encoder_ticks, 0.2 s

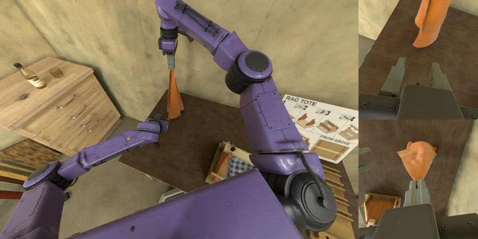R joints 110 14 86 43 -30 -131 13, 636 -147 396, 1 0 -100, 91 -41 1, 2. L joints 58 27 102 118 -132 -89 85, 492 -48 193, 66 -34 -66, -47 -88 -2, 45. Torso joints 826. Base. Head -17 55. Camera 119 -22 711, 55 -17 -82, -30 -95 0
3296,2202,3024,2540,1711,557,2193,2,2712,2355,3213,3396,552,1035,3019,45,826,0,0,2048,1849,2671

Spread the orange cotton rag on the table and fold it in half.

3296,2202,3024,2539,1711,557,2192,3,2675,2275,3186,3357,415,948,3168,45,826,0,0,2048,1850,2671
